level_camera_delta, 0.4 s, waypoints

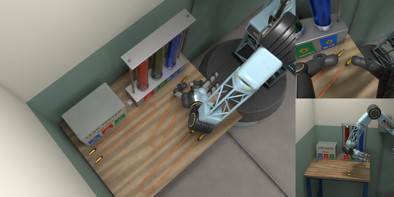R 196 1331 476, -5 60 80, 98 -13 16, 27, tips 0 -26 158, 30 124 158, 0 24 160, -30 124 158. Base. Camera 1448, 0 96 29, 100 0 0

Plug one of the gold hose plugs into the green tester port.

R488575549489509496501t500500500i500501499m500500500r500501499 B500500500
